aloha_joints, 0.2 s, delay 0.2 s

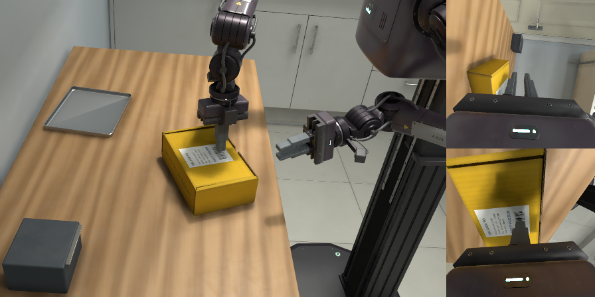R joints 87 1 -109 75 -65 5 57, 466 67 99, -3 10 -99, -95 -30 -1, 0. L joints -38 21 -48 126 68 5 -93, 347 179 166, 94 29 -19, 18 5 98, 15. Torso joints 846. Base. Camera 631 1021 784, -14 -80 -58, -99 11 10
[-0.659, 0.372, -0.843, 2.208, 1.183, 0.087, -1.616, 0.14, 1.526, 0.024, -1.909, 1.310, -1.137, 0.093, 1.002, 0.00, 0.846, 0.000, 0.000, 0.000]

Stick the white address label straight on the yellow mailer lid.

[-0.655, 0.370, -0.841, 2.205, 1.181, 0.082, -1.616, 0.14, 1.496, 0.019, -1.924, 1.296, -1.117, 0.078, 0.994, 0.00, 0.845, 0.000, 0.000, 0.000]
